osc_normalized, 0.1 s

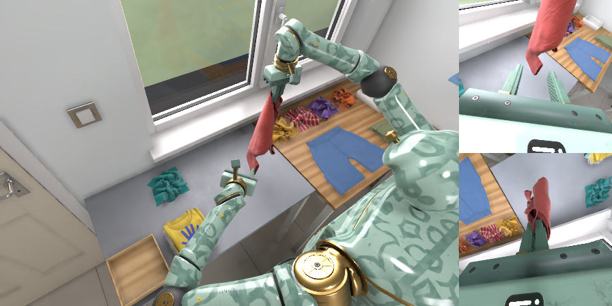R 538 -54 505, 0 1 -100, 17 99 1, 3. L 450 120 314, 54 -70 -47, -79 -61 -1, 46. Base. Camera 89 470 1049, 49 -37 -79, -55 -83 5

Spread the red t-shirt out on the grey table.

[0.000, 0.000, 0.000, 0.000, 0.000, 0.000, 0.99, 0.000, 0.000, 0.000, 0.000, 0.000, 0.000, 0.16, 0.000, 0.000, 0.000]
